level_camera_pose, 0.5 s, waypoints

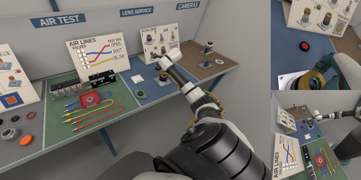R 224 506 652, 0 100 0, 26 0 97, 52, tips 16 14 124, 24 81 125, 6 81 125, -10 43 56, -22 42 51. Base. Head -36 46. Camera 1477, 1 73 68, 100 -1 0
R556627413500600500526500597052t500500500i500500500m500500500r500500500l500500500 B500500500 E500500

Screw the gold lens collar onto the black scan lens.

R556627413499600501589500546038t501517498i499490499m500492498r500499500l501499501
